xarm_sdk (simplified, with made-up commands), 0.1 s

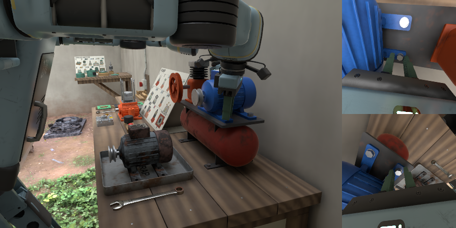R 570 -99 189, 1 16 -99, -68 -72 -12, 25. L 657 70 194, 0 -17 -99, 17 97 -17, 25. Base. Camera 185 -695 378, 32 91 -26, 94 -34 -2
right.set_servo_cartesian([569.9, -99.3, 189.5, -173.2, 5.8, -42.9])
right.set_gripper_position(197)
left.set_servo_cartesian([656.7, 70.1, 193.9, -170.4, 1.9, 170.2])
left.set_gripper_position(193)
base.move(0.0, 0.0, 0.0)

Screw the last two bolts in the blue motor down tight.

right.set_servo_cartesian([570.9, -99.5, 189.5, -173.2, 5.8, -40.9])
left.set_servo_cartesian([656.6, 70.1, 192.9, -170.4, 1.9, 172.2])
base.move(0.1, 0.1, 0.0)
